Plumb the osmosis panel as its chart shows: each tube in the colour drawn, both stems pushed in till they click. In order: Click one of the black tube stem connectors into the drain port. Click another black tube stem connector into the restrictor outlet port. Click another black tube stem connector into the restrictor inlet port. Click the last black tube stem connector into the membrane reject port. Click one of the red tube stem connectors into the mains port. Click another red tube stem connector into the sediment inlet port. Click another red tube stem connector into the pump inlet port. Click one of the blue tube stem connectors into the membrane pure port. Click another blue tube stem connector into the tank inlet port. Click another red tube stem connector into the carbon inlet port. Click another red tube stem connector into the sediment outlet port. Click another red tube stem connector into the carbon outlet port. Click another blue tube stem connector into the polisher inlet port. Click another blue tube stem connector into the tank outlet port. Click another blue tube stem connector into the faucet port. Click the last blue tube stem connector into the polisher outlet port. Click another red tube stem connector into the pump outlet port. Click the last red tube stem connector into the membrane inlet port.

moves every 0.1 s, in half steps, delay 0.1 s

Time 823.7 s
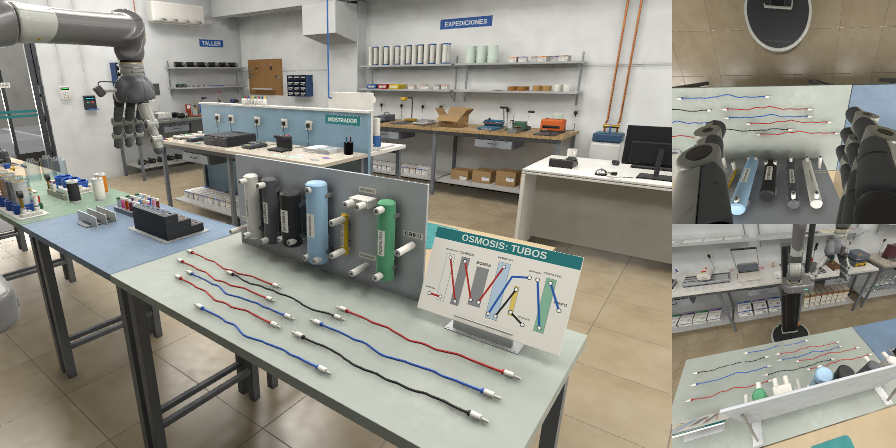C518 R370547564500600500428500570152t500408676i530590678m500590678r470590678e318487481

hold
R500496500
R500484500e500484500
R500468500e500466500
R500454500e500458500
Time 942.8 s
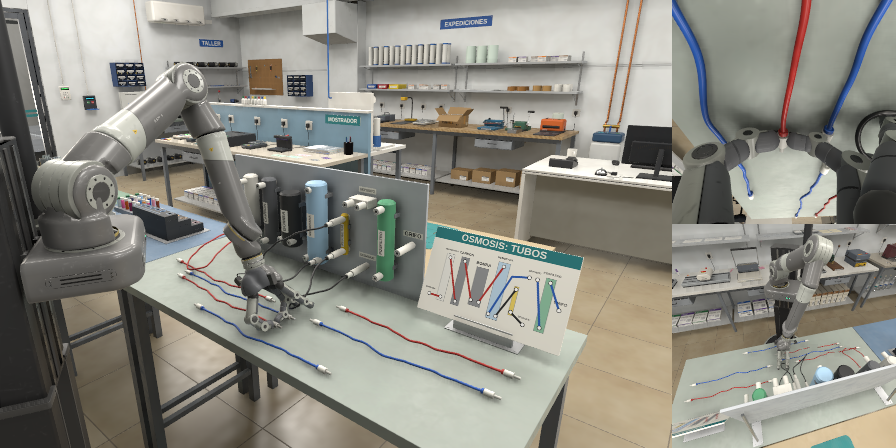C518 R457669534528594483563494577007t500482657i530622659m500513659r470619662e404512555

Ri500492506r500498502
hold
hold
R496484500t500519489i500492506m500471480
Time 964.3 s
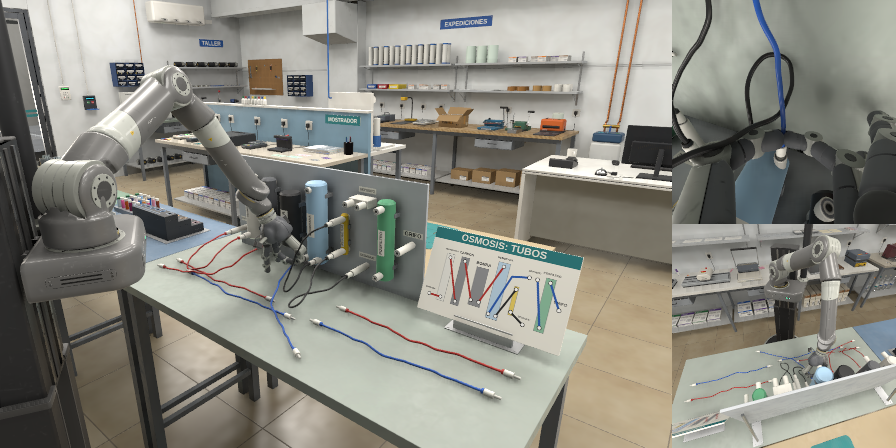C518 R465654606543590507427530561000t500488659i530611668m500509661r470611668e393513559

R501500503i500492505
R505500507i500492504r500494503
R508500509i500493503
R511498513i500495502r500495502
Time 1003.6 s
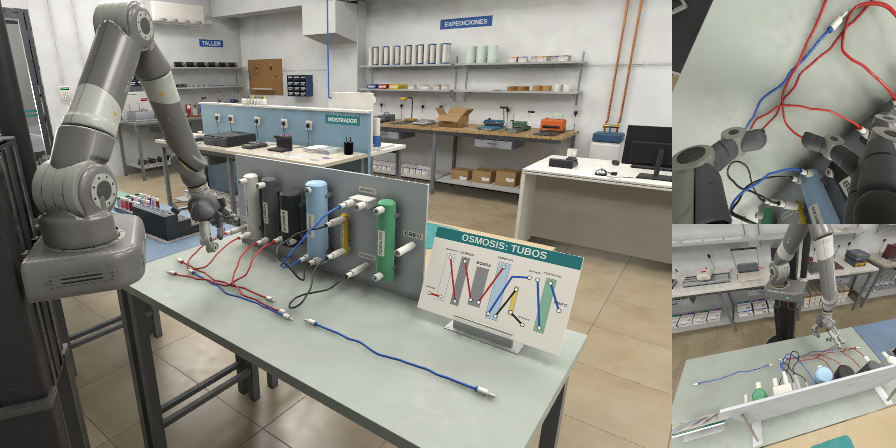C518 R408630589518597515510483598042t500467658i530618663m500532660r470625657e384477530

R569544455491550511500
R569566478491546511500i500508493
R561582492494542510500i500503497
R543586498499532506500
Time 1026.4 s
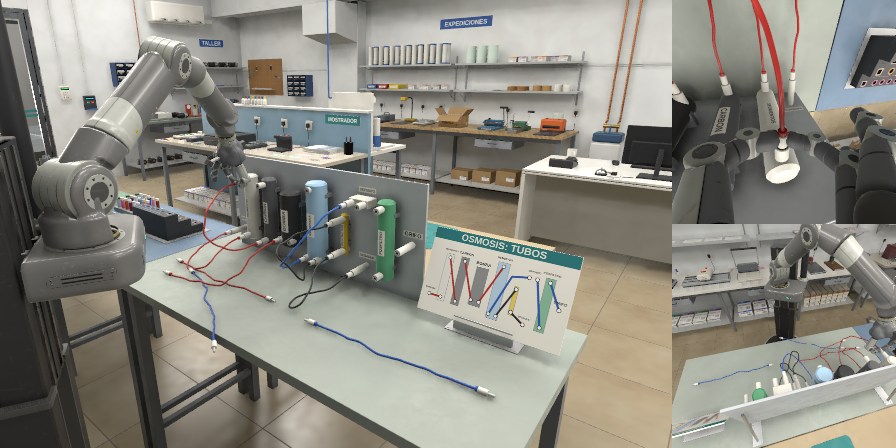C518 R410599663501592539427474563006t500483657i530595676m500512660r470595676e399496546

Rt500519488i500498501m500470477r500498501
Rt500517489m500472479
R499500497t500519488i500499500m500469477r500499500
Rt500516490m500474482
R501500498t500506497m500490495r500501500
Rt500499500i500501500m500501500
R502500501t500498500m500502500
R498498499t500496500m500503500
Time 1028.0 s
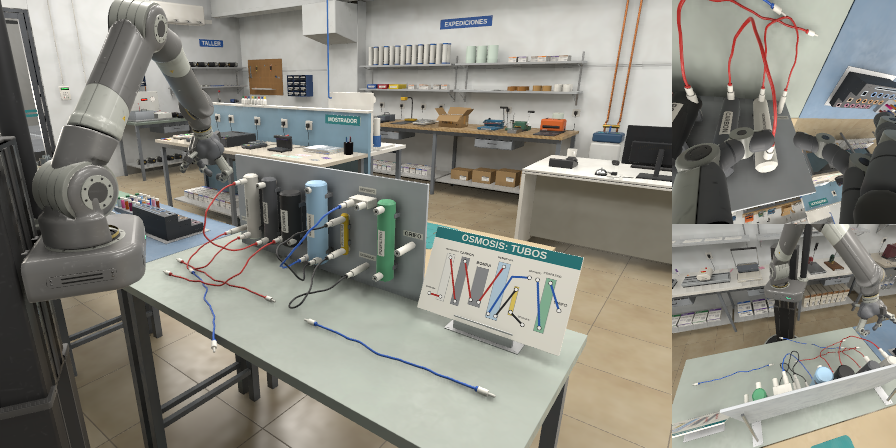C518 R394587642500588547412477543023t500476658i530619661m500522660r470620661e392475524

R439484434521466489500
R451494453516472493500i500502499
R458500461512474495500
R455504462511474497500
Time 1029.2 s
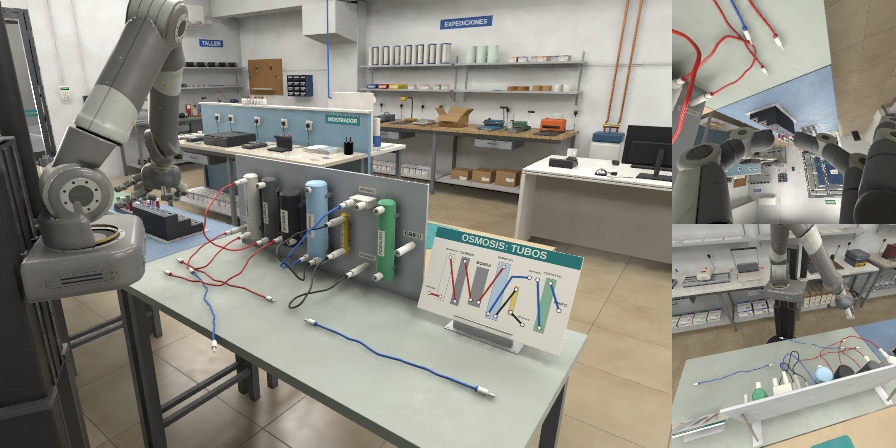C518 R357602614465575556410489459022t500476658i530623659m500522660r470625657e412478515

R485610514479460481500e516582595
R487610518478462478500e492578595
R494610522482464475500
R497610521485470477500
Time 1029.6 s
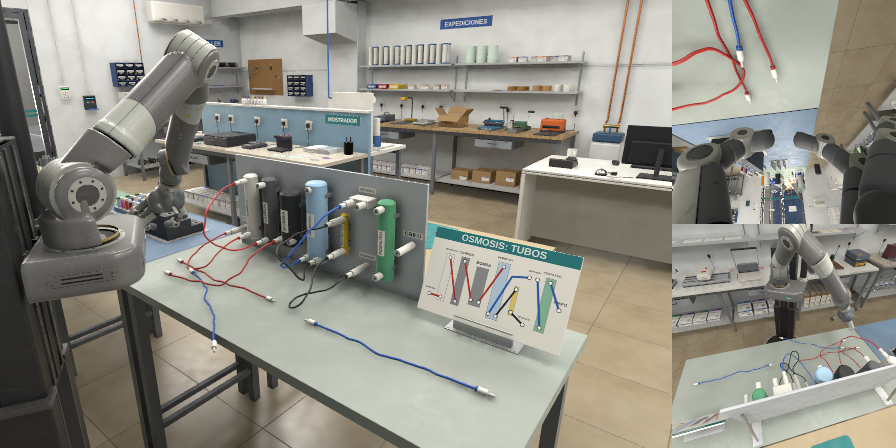C518 R354627617462587532426492433022t500476658i530623659m500522660r470625657e418497536

R498606520488476481500
R500600516492488486500
R501586510496498491500
R501562505
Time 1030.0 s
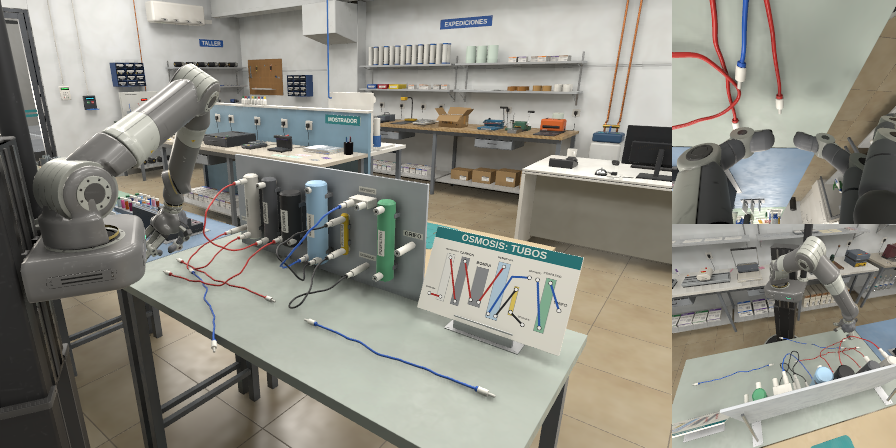C518 R353652621470594516439494421022t500476658i530622659m500522660r470625657e412515553

R501536503
R500514500
hold
R500498500
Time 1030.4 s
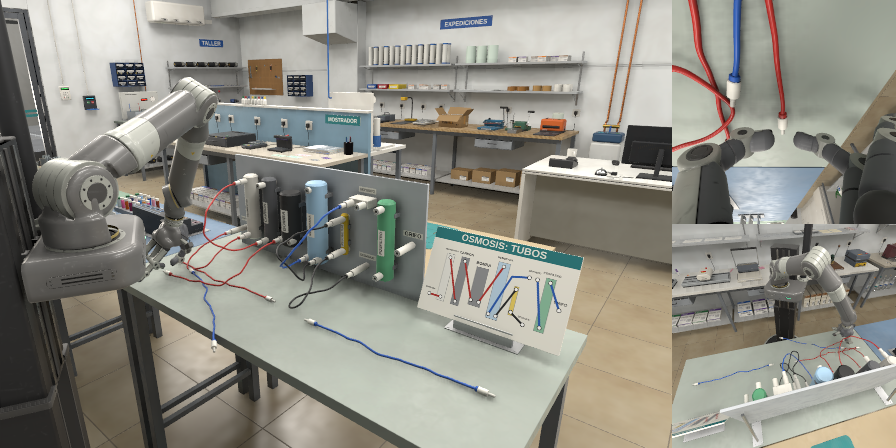C518 R353661621471594516439495421022t500476658i530622659m500522660r470625657e409521557

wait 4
R500498500
hold
hold
R501512498
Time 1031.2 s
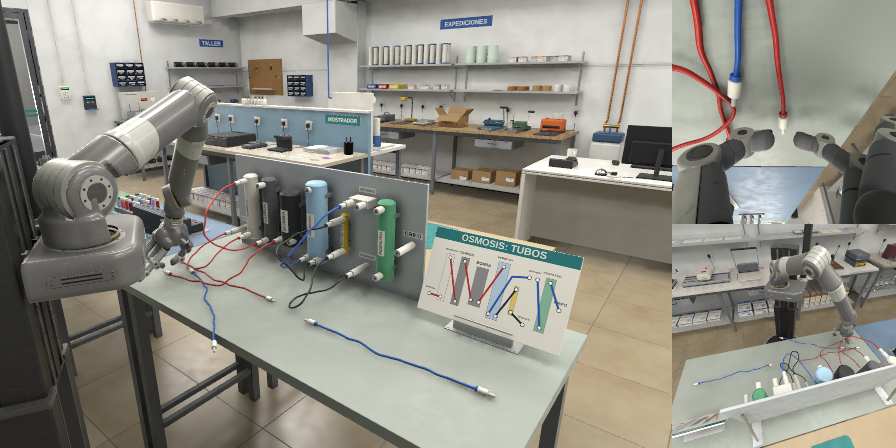C518 R353661622472594516439495421022t500476658i530622659m500522660r470625657e409520557

R499524497500498500500
R498534499
R498536499500498500500
R499528497
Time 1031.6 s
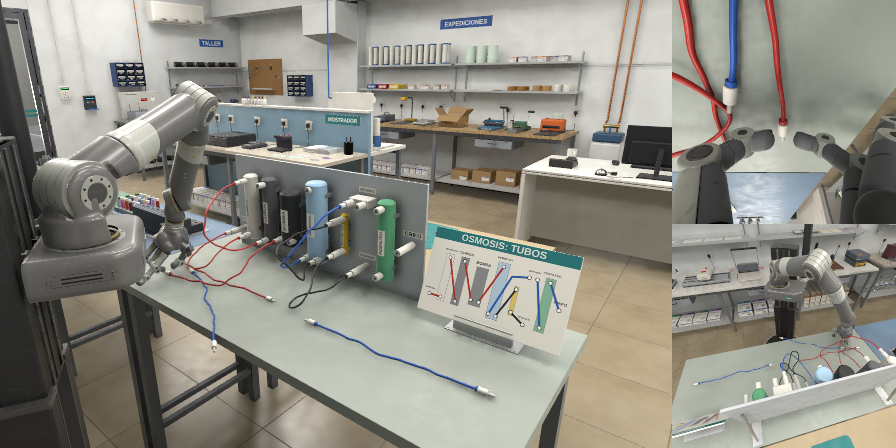C518 R353666621471594516439495421022t500476658i530622659m500522660r470625657e409524559

R501516498
hold
R501504498i500502498
Rt500499501
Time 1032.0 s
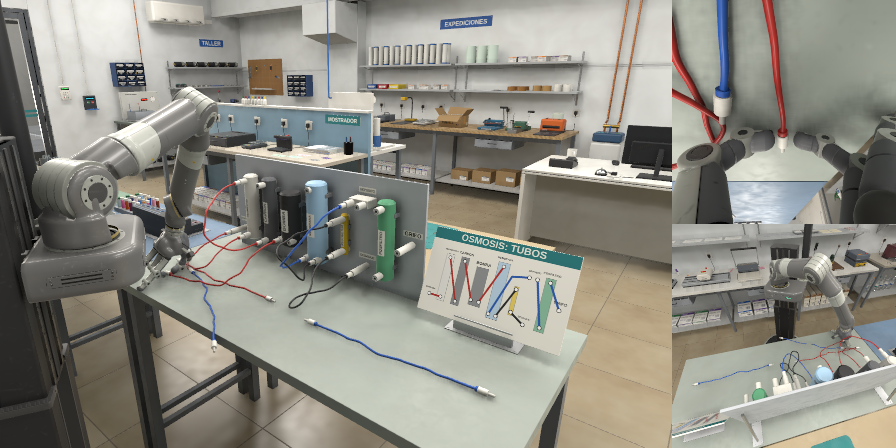C518 R353669621471594516440495420022t500477657i530623659m500522660r470625657e408527560

Ri500503497
Rt500503501i500502498m500496500
Rt500504501m500495500
hold
R501504498t500503500m500495500
Rt500503500m500495500
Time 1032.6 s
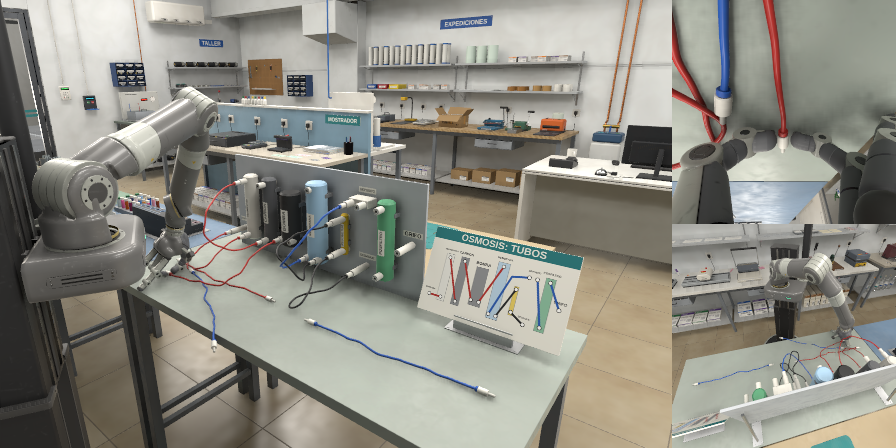C518 R353669621471594516440495420015t500480657i530623659m500518660r470625657e408527560

Rm500495500
Rt500498501m500499500
Rt500503498i500500499m500493495r500498502
Rt500508496i500497503m500485491r500495505
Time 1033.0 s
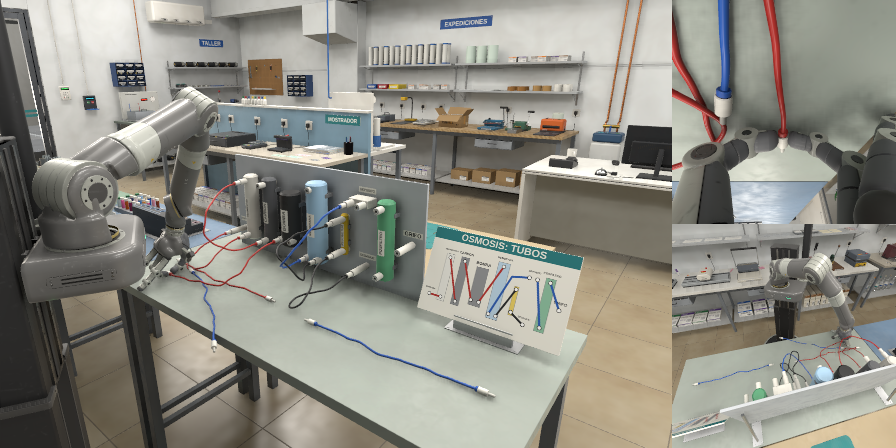C518 R353669621471594516440495420010t500481657i530623659m500514660r470625657e409527560

Rt500513493i500493506m500480487r500491508
Ri500490508m500482489r500492507
Rt500513494m500480489r500492506
Ri500490508r500492506
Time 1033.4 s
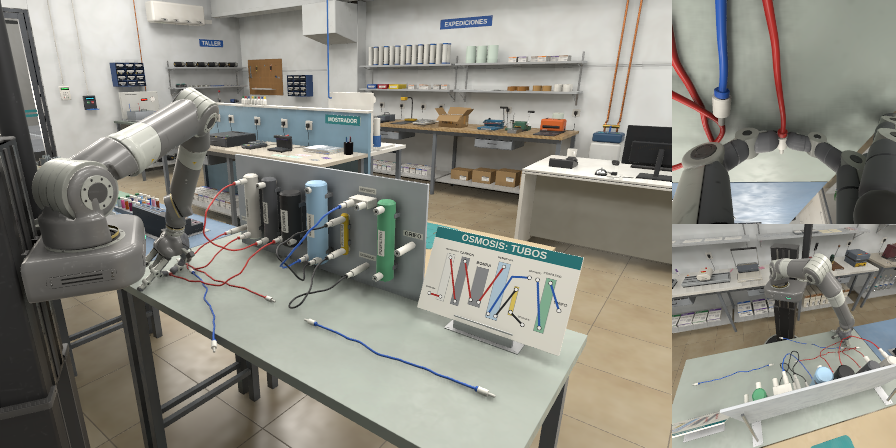C518 R353669621471595515440494420007t500482656i530621660m500512658r470617663e409527560

Rr500494504
hold
R502500501503500499500t500515491i500489508m500476484
R502480501t500520487m500470477
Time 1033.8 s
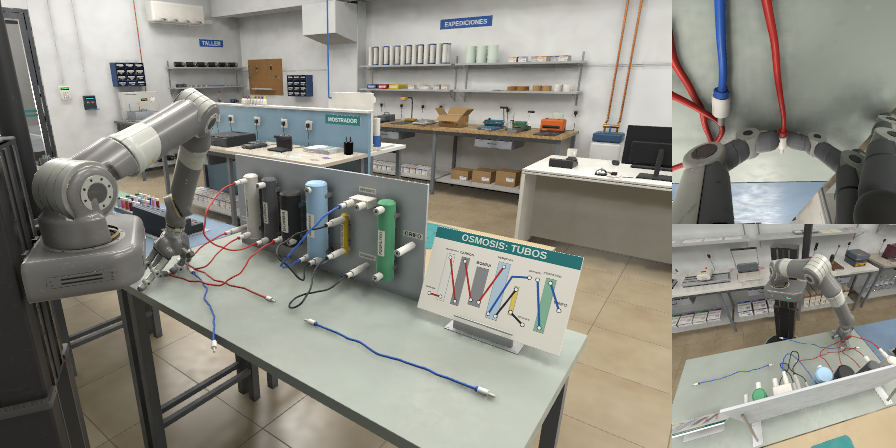C518 R353669621471595514440494420007t500482657i530619662m500512659r470606671e409527560

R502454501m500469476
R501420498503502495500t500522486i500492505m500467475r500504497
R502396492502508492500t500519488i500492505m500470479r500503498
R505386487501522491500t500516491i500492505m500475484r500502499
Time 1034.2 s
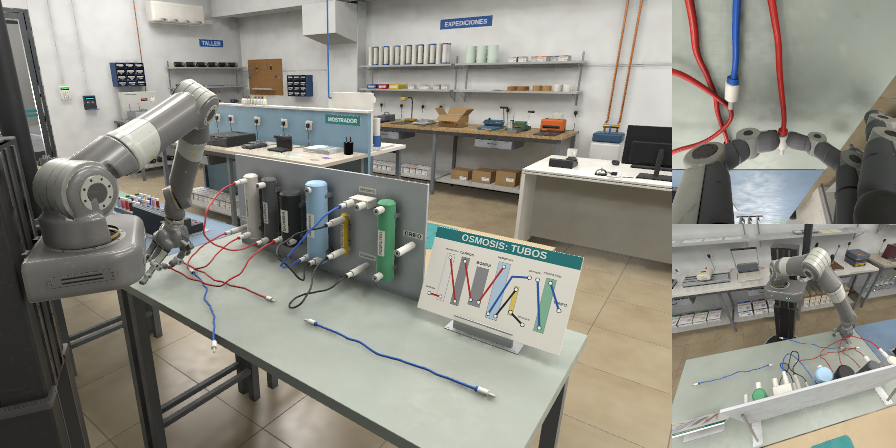C518 R353660621472595516439495421006t500483657i530609670m500512659r470604673e409519557

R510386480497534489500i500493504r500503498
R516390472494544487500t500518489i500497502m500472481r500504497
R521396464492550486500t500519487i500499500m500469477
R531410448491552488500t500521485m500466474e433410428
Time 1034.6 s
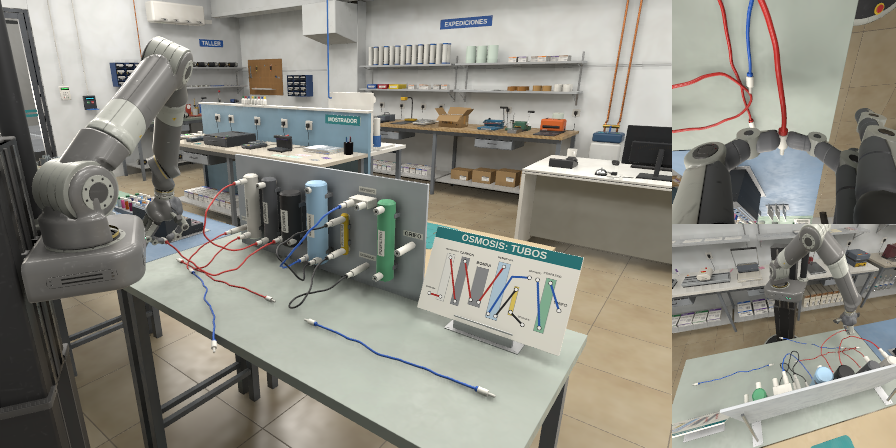C518 R356635617484597520422500438006t500483657i530600674m500513660r470603673e398494545

R542426434489554491500e451426426
R553452422488556497500i500498501r500506496e476442430
R564468419489554503500i500497501e497456435
R574460451494552510500e518466439
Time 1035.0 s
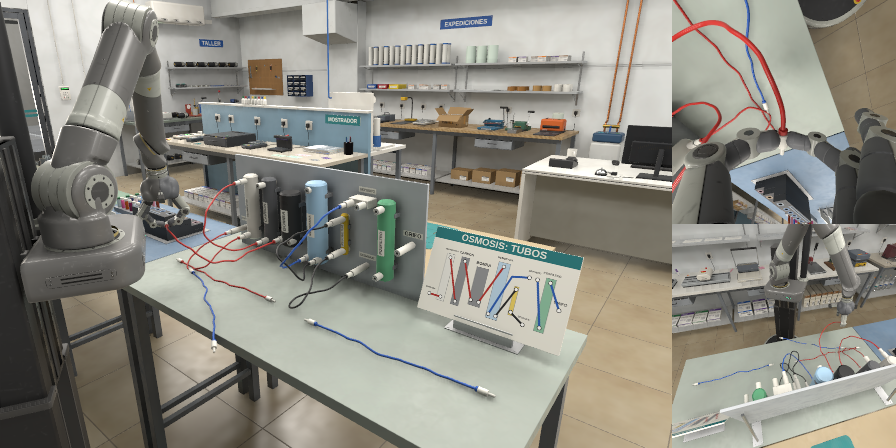C518 R365619603497598517403502474006t500483657i530600674m500512660r470601674e387477528

R581444490497550517500e533478445
R584442527503548523500i500497501
R586448551508544526500
R587460565514542527500
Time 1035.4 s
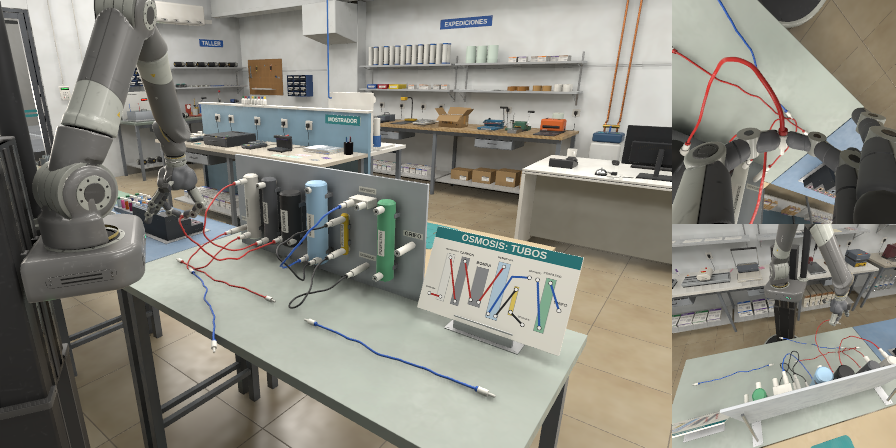C518 R382608599492598518401490512006t500483658i530596676m500512660r470602674e393471516

R585472572520540528500
R583480575524536526500
R583486580525534524500
R579490582524534522500
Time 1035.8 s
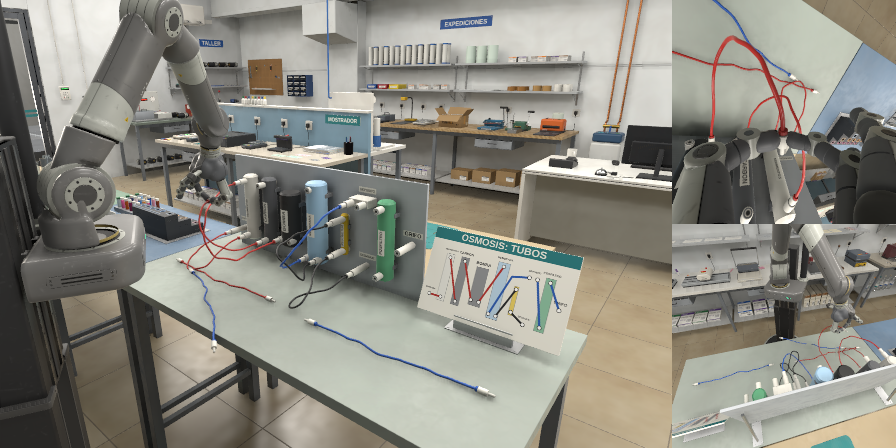C518 R400600615481592535414467538006t500483658i530595676m500512660r470602674e408475513

R578494581522534518500
R570496579518528513500
R560500571512522507500
R544502554508514502500
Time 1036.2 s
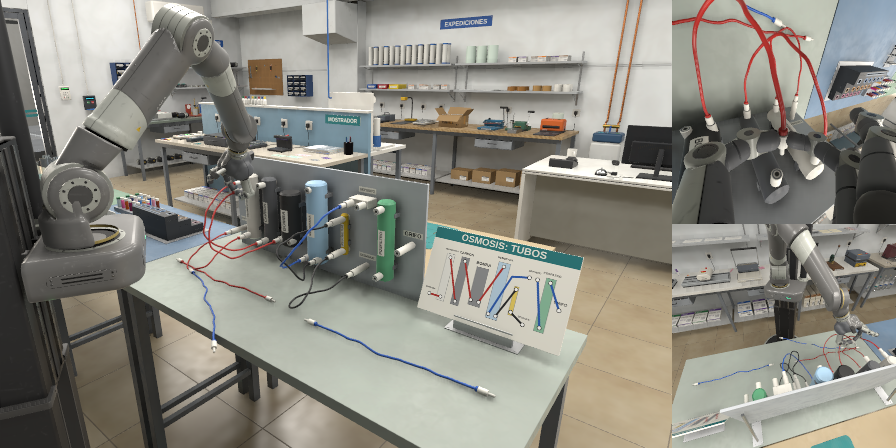C518 R417598633479582553430449551006t500483658i530595676m500512660r470602674e422484516

R526500534504508500500
R512500514
R502500504t500519487i500498501m500470478r500504497
Rt500516490i500493503m500475483r500502499
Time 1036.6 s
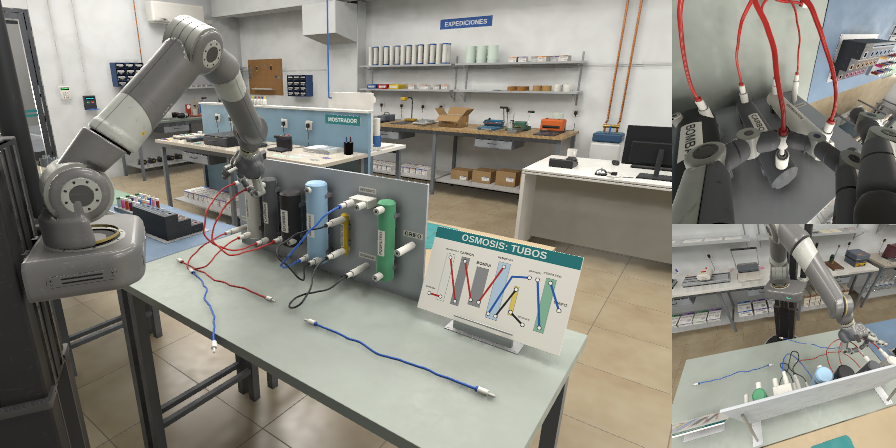C518 R424598641482580557435446554006t500483658i530595676m500512660r470602674e424489520

Rt500513492i500492503m500479487r500501499
Rt500510494i500496501m500483490r500503498
Ri500502499r500504498
Ri500505498r500500499
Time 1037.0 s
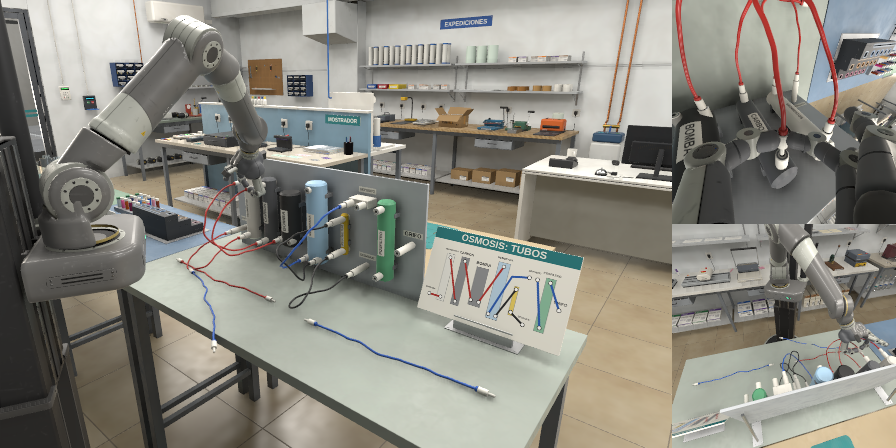C518 R424598642482580557435446554006t500483658i530588679m500512660r470602674e424489520

R499500502498498503500i500505498r500501499
R502500504494492510500r500503498
R506500506490488517500
R509500508489488519500t500512492i500502500m500480488
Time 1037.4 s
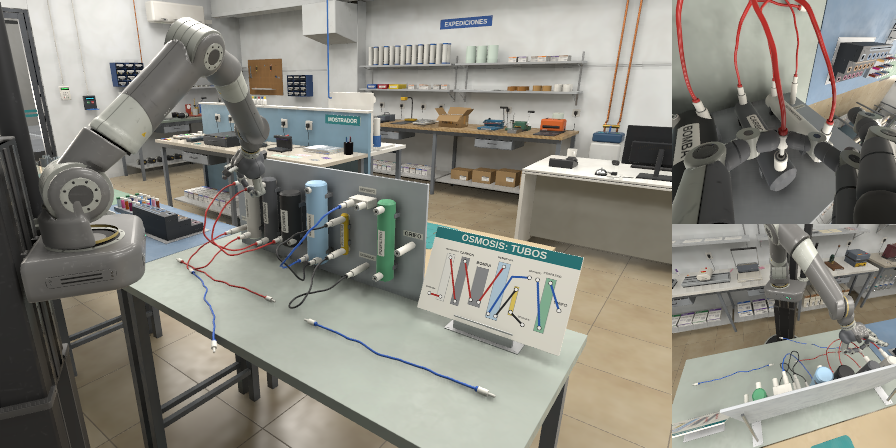C518 R424598642478580555436445554006t500483658i530593677m500512660r470601675e426490521

R506500506492490514500t500513492i500501500m500479487
R501500503496494507500t500510494i500499500m500483491r500503498
Ri500499500
Rm500483490
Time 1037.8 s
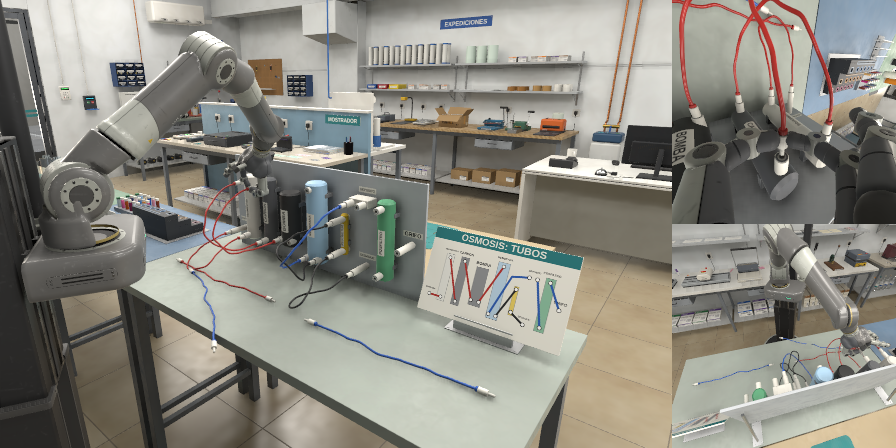C518 R425598643466581548437442553006t500483658i530594677m500512660r470605672e430497524

hold
R502500501
R504500505498504499500
R506500506
R505498508
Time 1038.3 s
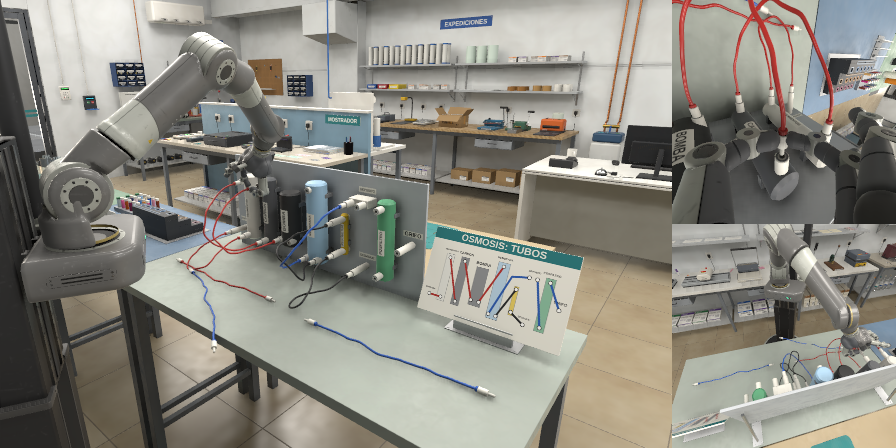C518 R426599643467581548438443554006t500483658i530593677m500512660r470605672e430497524

R506500506500502500500
R506500506
R506500506t500511493i500501500
R508500507t500513492m500480488
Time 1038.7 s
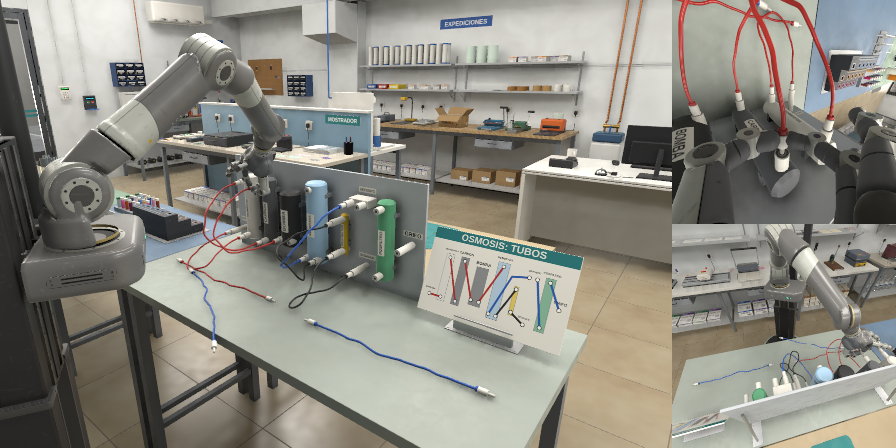C518 R426598645467581548439443555006t500483658i530593677m500512660r470605672e430497525

R508500507t500515491m500477485r500503498
R509500508t500517489m500474482
Rt500519487m500471479
Rt500521486m500468476
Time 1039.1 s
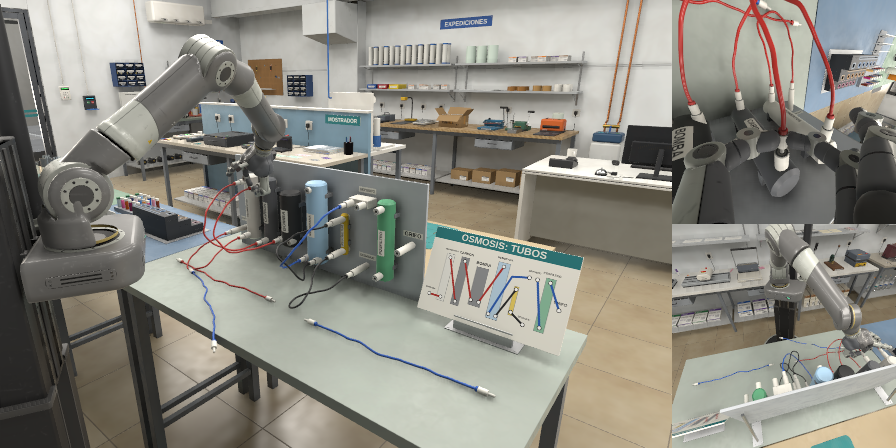C518 R427598645467581548439443555006t500483658i530594677m500512660r470605672e430498526

Rt500522485m500467475
hold
Rm500467474
R509500508
R510500511
R512500512
hold
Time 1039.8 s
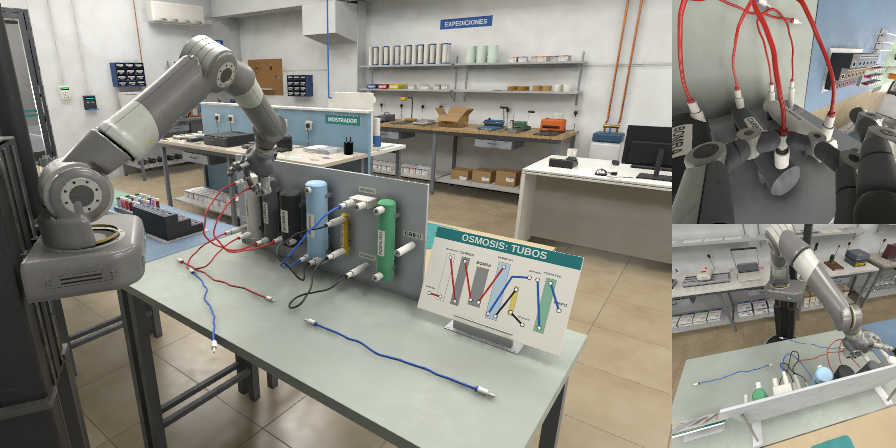C518 R427599646467581548439443555006t500483658i530594677m500512660r470605672e430498526

hold
hold
R505500503t500511493m500481489r500501499
R502500501500500500500t500499500m500499500r500501500
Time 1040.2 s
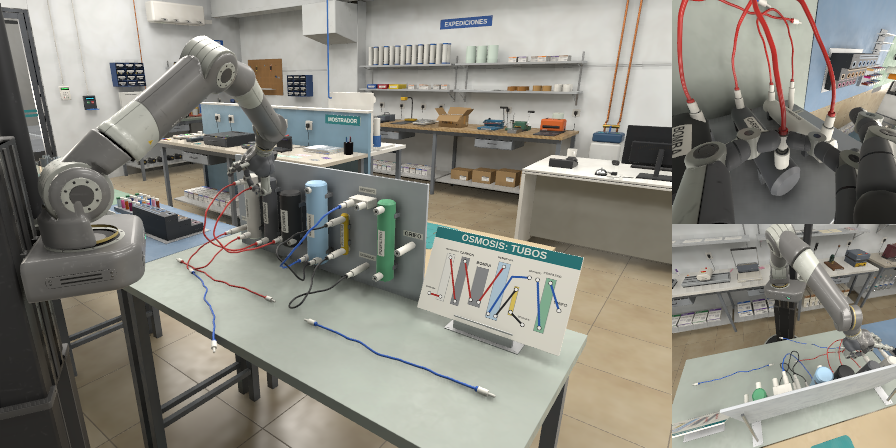C518 R427599646467581548439443555006t500484658i530594677m500512660r470605672e430499527

Rt500498500m500501500r500501500
Rt500497500m500502500
Rt500497500m500503500
R498500499500500500500t500497500m500503500
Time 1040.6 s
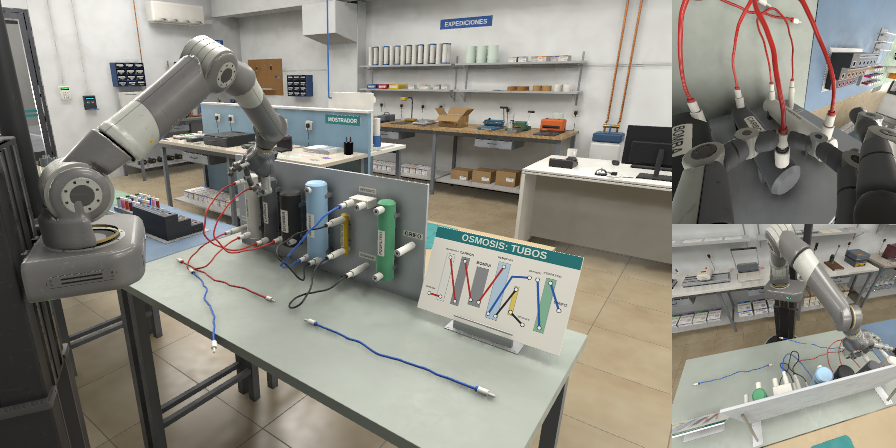C518 R428598646467581548439443555011t500481658i530594677m500515661r470605672e430498526

R490500489506504494500m500503500
R484498479512508488500t500499500i500504498m500503500r500503498
R481496473514510488500i500516491m500502499r500511492
R483496474514510488500t500501500i500520489m500501499r500510493
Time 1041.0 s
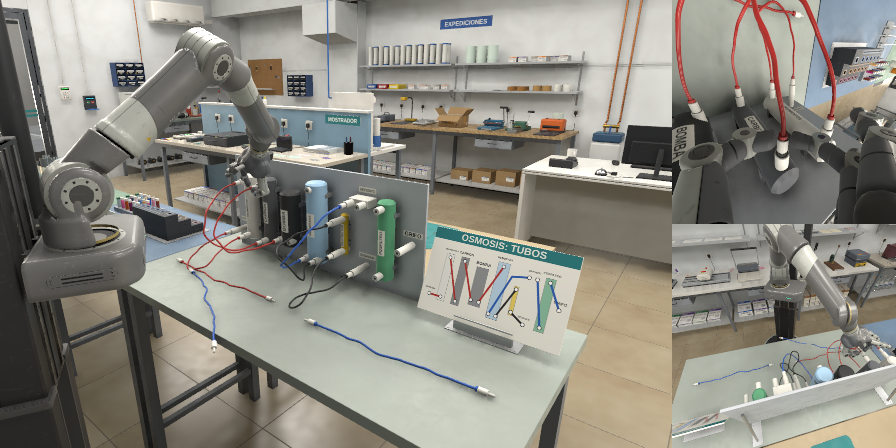C518 R426599644472580553438443554016t500479658i530595676m500518661r470605672e429495523

R490500485510506492500i500520488r500515488
R496500495i500515489
Ri500510492r500509493
Rr500506495
